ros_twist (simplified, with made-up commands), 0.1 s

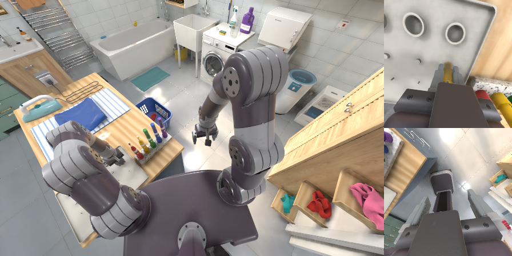R 319 -144 271, 0 0 -100, 0 -100 0, 94. L 383 387 35, -1 -1 -100, 59 -80 0, 23. Base. Camera 11 -13 890, 53 -11 -84, -21 -98 0

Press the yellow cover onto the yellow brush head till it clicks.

right_twist: {linear: {x: 0.000, y: 0.000, z: 0.000}, angular: {x: 0.00, y: 0.00, z: 0.00}}
right_gripper: {position: 0.094}
left_twist: {linear: {x: 0.005, y: -0.005, z: 0.179}, angular: {x: 0.00, y: 0.00, z: 0.00}}
left_gripper: {position: 0.000}
cmd_vel: {linear: {x: 0.000, y: 0.000}, angular: {z: 0.00}}
